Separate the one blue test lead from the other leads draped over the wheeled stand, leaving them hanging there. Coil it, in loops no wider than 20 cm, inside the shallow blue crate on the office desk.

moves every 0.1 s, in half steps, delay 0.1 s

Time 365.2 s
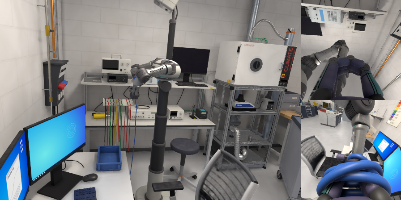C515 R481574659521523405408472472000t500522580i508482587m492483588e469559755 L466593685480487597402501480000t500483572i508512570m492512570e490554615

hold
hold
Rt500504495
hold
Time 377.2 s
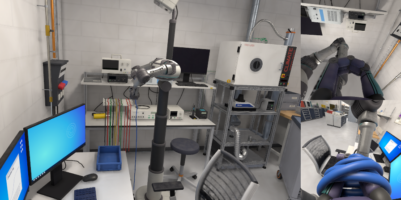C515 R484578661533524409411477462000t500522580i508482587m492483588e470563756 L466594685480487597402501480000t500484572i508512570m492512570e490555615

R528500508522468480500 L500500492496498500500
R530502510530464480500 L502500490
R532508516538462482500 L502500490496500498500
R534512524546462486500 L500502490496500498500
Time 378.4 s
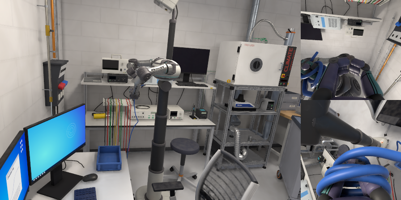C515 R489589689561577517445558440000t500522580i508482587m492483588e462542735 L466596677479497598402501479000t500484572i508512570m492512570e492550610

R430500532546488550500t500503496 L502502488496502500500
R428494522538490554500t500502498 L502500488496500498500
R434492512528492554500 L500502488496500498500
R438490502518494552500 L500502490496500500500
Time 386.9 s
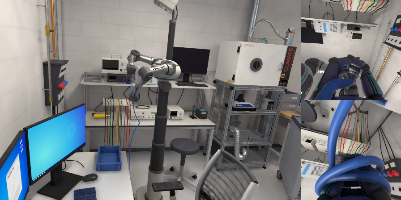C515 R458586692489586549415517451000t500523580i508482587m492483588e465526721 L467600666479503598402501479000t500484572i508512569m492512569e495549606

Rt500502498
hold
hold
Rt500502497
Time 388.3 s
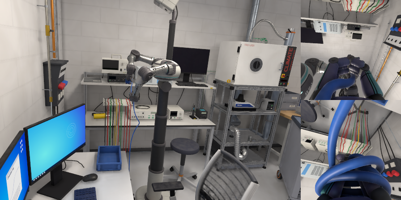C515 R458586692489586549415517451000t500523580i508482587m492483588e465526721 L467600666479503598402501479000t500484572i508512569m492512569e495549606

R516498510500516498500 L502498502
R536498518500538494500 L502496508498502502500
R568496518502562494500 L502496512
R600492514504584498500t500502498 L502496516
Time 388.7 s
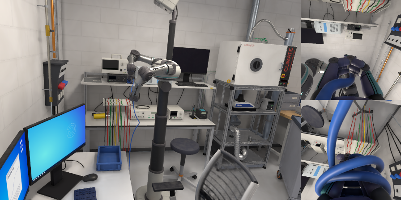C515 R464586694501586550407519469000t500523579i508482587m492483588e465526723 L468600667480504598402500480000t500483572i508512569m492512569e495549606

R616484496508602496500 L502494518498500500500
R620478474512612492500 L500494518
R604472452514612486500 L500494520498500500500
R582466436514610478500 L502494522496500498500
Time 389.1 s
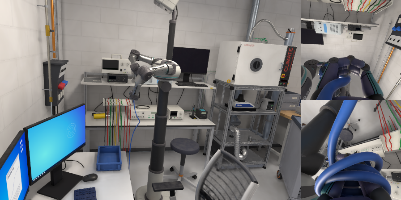C515 R492581689547581536419523553000t500523580i508483587m492483588e464526725 L468598672480505598402499480000t500483572i508512569m492512569e493548608

R554464428510604474500 L500492524
R530464430506594472500t500503497e490526522 L500492524
R510466438500586472500t500503496e486544540 L500494524498500500500
R496470444498580476500e490544542 L500494522496500500500
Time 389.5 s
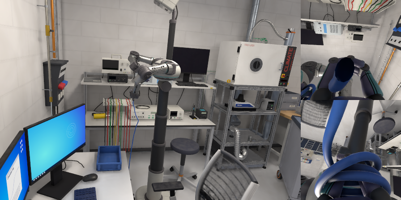C515 R500573673574567494481530593000t500523580i508483587m492483588e462531730 L468597677480507598402500480000t500484572i508512569m492512569e492547609

R488476454496570480500e494536540 L500494520
R482480462494562484500t500502498e498524536 L500494518
R482484470492552488500e500512534 L502496514498500500500
R484486478494542492500 L502496512
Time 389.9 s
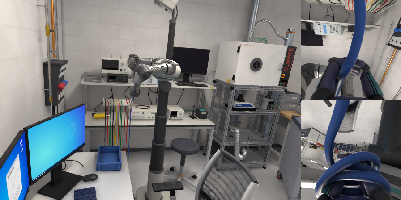C515 R496569664570556456530533589000t500523580i508483587m492483588e462537738 L468596680480508598402499480000t500483572i508512569m492512569e491547611

R490492488496524496500t500502497
R498498498498508500500
R500498500500502500500m500489488
hold
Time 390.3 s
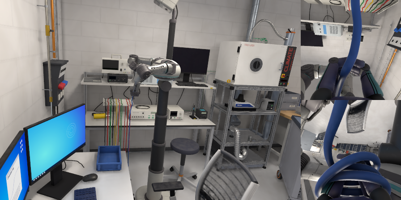C515 R495568662566554447541534585000t500523579i508483587m492483588e462536740 L468596681480509598402499480000t500483572i508512569m492512569e491547611

R502500500t500502498
hold
hold
hold
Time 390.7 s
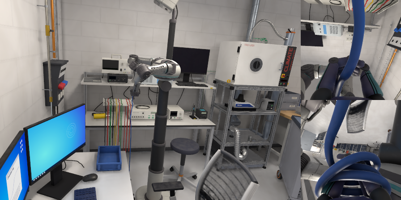C515 R495568662566554447541534585000t500523579i508483587m492483588e462536740 L468596681480509598402499480000t500484572i508512569m492512569e491547611

Rt500502497
hold
hold
L500500502
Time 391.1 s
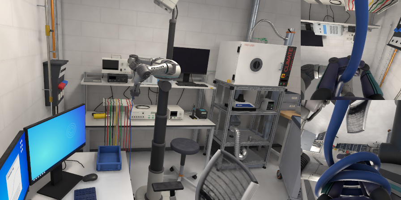C515 R495568662566554447541534585000t500523579i508483587m492483588e462536740 L468596681480509598402499480000t500483572i508512569m492512569e491547611

Rt500502498
hold
hold
hold
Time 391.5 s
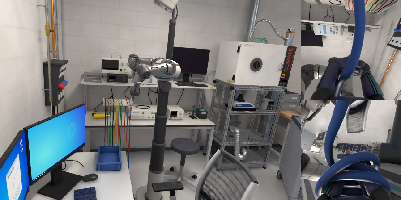C515 R495568662566554447541534585000t500523579i508483587m492483588e462536740 L468596681480509598402499480000t500483572i508512569m492512569e491547611

hold
Rt500502497
hold
hold
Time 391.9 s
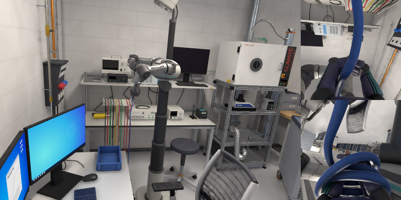C515 R495568662566554447541534585000t500523579i508483587m492483588e462536740 L468596681480509598402499480000t500484572i508512569m492512569e491547611

Rt500502498
hold
hold
hold
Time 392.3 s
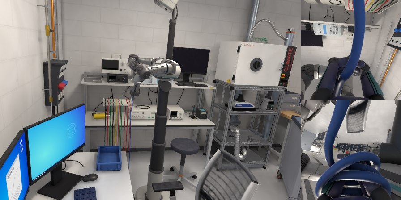C515 R495568662566554447541534585000t500523579i508483587m492483588e462536740 L468596681480509598402499480000t500483572i508512569m492512569e491547611

hold
Rt500502497
hold
hold
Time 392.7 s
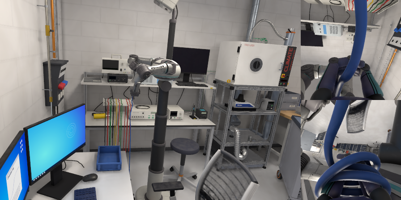C515 R495568662566554447541534585000t500523579i508483587m492483588e462536740 L468596681480509598402499480000t500483572i508512569m492512569e491547611

Rt500502498
hold
hold
hold
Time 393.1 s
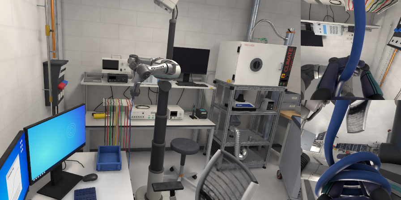C515 R495568662566554447541534585000t500523579i508483587m492483588e462536740 L468596681480509598402499480000t500484572i508512569m492512569e491547611

Rt500502497
hold
hold
hold
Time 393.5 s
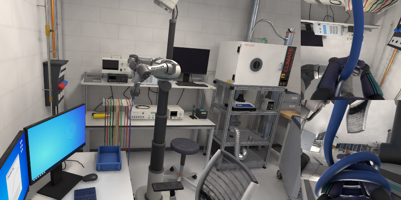C515 R495568662566554447541534585000t500523579i508483587m492483588e462536740 L468596681480509598402499480000t500483572i508512569m492512569e491547611

Rt500502498
hold
hold
hold
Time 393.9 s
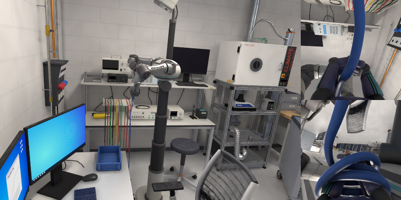C515 R495568662566554447541534585000t500523579i508483587m492483588e462536740 L468596681480509598402499480000t500483572i508512569m492512569e491547611

hold
hold
Rt500502497
hold
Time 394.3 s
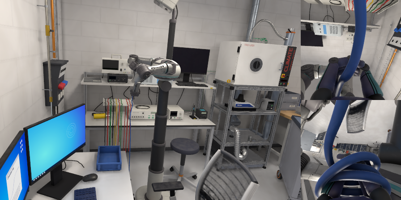C515 R495568662566554447541534585000t500523579i508483587m492483588e462536740 L468596681480509598402499480000t500484572i508512569m492512569e491547611

Rt500502498
hold
hold
hold
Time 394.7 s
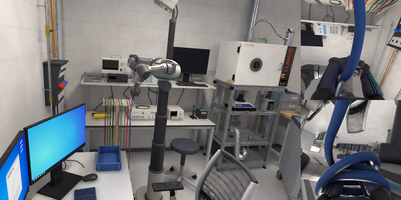C515 R495568662566554447541534585000t500523579i508483587m492483588e462536740 L468596681480509598402499480000t500483572i508512569m492512569e491547611

Rt500502497
hold
hold
hold
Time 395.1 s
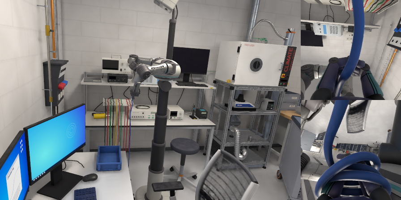C515 R495568662566554447541534585000t500523579i508483587m492483588e462536740 L468596681480509598402499480000t500483572i508512569m492512569e491547611

Rt500502498
hold
hold
hold
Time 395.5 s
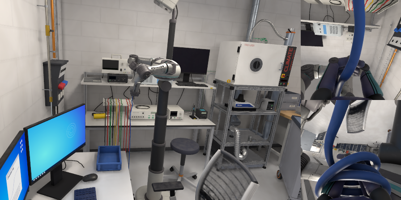C515 R495568662566554447541534585000t500523579i508483587m492483588e462536740 L468596681480509598402499480000t500484572i508512569m492512569e491547611

hold
Rt500502497
hold
hold
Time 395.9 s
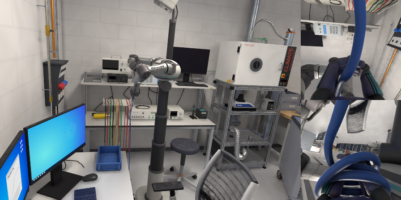C515 R495568662566554447541534585000t500523579i508483587m492483588e462536740 L468596681480509598402499480000t500483572i508512569m492512569e491547611

Rt500502498
hold
hold
hold
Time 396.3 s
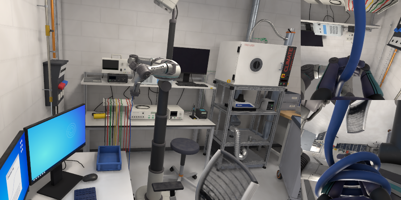C515 R495568662566554447541534585000t500523579i508483587m492483588e462536740 L468596681480509598402499480000t500483572i508512569m492512569e491547611

hold
Rt500502497
hold
hold
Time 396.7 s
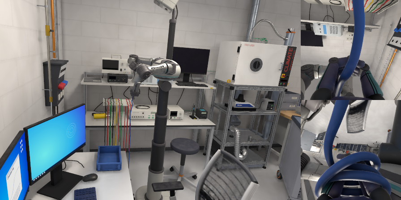C515 R495568662566554447541534585000t500523579i508483587m492483588e462536740 L468596681480509598402499480000t500484572i508512569m492512569e491547611

Rt500502498
hold
hold
Re500516500
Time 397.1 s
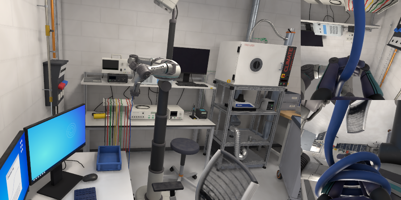C515 R495568662566554447541534585000t500523579i508483587m492483588e462536740 L468596681480509598402499480000t500483572i508512569m492512569e491547611

Re500542504 Le502502496
Rt500502497e502562502
Re504562502
Re508564496
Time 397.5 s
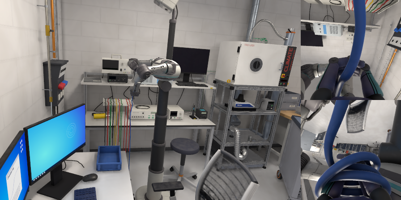C515 R495567662566554447540534585000t500523579i508483587m492483588e462544741 L467596681480509598402499480000t500483572i508512569m492512569e491547611

Rt500502498e512568490
Re516568486
Re522568480
Re524564476
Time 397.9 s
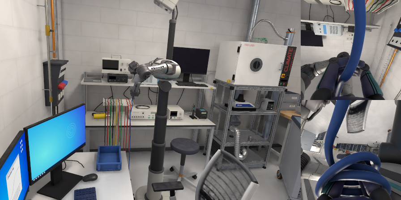C515 R495568662566554447540534585000t500523579i508483587m492483588e465559739 L468596681480509598402499480000t500484572i508512569m492512569e491547611

hold
Re506514492
Rt500502497
hold
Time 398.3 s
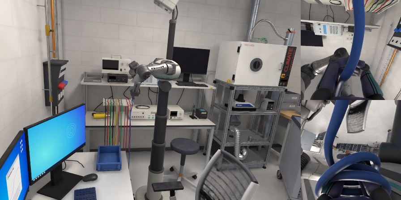C515 R495568662566554447541534585000t500523579i508483587m492483588e468568736 L468596681480509598402499480000t500483572i508512569m492512569e491547611

hold
Rt500501499
hold
hold
